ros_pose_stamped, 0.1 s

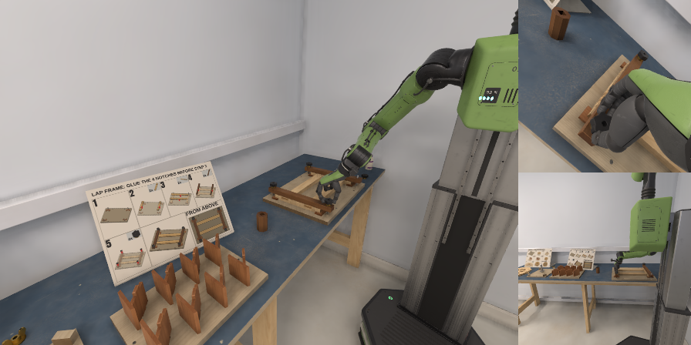R 285 -390 89, -1 6 -100, 37 -93 -6, 28, tips 15 24 124, 23 66 125, 5 67 124, -11 43 56. Base. Camera 1039 110 567, -57 -73 -37, -78 62 -3
pose: {position: {x: 0.2849, y: -0.3903, z: 0.0891}, orientation: {x: -0.981, y: -0.190, z: 0.001, w: 0.029}}
gripper: {position: 0.0279}
thumb: {thumb_x: 0.0150, thumb_y: 0.0236, thumb_z: 0.1242}
index: {index_x: 0.0232, index_y: 0.0661, index_z: 0.1252}
middle: {middle_x: 0.0051, middle_y: 0.0671, middle_z: 0.1245}
ring: {ring_x: -0.0108, ring_y: 0.0434, ring_z: 0.0556}
base: {forward: 0.0000, left: 0.0000, turn_left: 0.000}

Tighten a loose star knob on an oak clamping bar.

pose: {position: {x: 0.2832, y: -0.3890, z: 0.0889}, orientation: {x: -0.985, y: -0.169, z: 0.002, w: 0.031}}
gripper: {position: 0.0133}
thumb: {thumb_x: 0.0197, thumb_y: 0.0638, thumb_z: 0.1068}
index: {index_x: 0.0204, index_y: 0.0455, index_z: 0.1173}
middle: {middle_x: 0.0050, middle_y: 0.0490, middle_z: 0.1167}
ring: {ring_x: -0.0108, ring_y: 0.0434, ring_z: 0.0555}
base: {forward: -0.0001, left: 0.0000, turn_left: -0.001}
